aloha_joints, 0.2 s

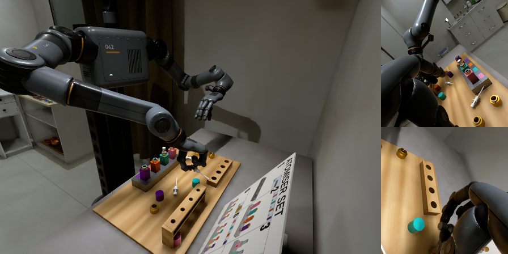R joints 63 54 -83 99 72 -29 -4, 603 -67 104, 12 -1 -99, 42 91 4, 1, tips 17 32 108, 25 56 109, 6 44 67, -13 41 60. L joints 0 47 0 120 98 -77 -56, 447 193 182, 5 -34 -94, -12 93 -35, 96, tips 17 13 122, 29 -106 123, 6 -107 125, -18 -107 121. Torso joints 706. Camera 925 -482 493, -58 70 -40, 76 65 4
[0.004, 0.813, -0.004, 2.096, 1.718, -1.349, -0.982, 1.00, 0.017, 0.013, 0.122, 0.029, -0.106, 0.123, 0.006, -0.107, 0.125, -0.018, -0.107, 0.121, 1.107, 0.942, -1.456, 1.721, 1.256, -0.506, -0.076, 0.01, 0.017, 0.032, 0.108, 0.025, 0.056, 0.109, 0.006, 0.044, 0.067, -0.013, 0.041, 0.060, 0.706]

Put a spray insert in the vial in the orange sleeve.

[0.005, 0.813, -0.004, 2.097, 1.718, -1.350, -0.979, 1.00, 0.017, 0.013, 0.122, 0.029, -0.106, 0.123, 0.006, -0.107, 0.125, -0.018, -0.107, 0.121, 1.164, 0.977, -1.350, 1.698, 1.744, -0.771, -0.260, 0.00, 0.018, 0.037, 0.106, 0.024, 0.052, 0.107, 0.006, 0.044, 0.065, -0.013, 0.042, 0.058, 0.705]
